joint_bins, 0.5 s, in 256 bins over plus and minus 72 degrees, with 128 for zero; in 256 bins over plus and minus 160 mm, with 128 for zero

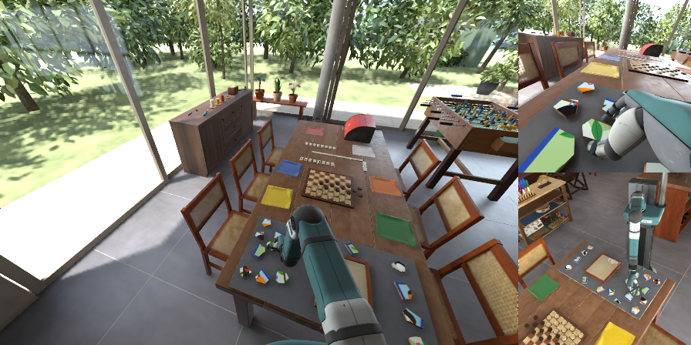R joints -14 77 96 -42 46, 621 172 787, 21 50 -84, 93 -37 2, 28, tips 16 18 124, 15 77 126, 6 45 66. Torso joints 778. Base. Camera 26 183 1744, 79 9 -61, 11 -99 0

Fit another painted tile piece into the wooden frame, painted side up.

128 123 132 129 124 122 128 119 128 128 137 128 128 127 133 128 128 128 128
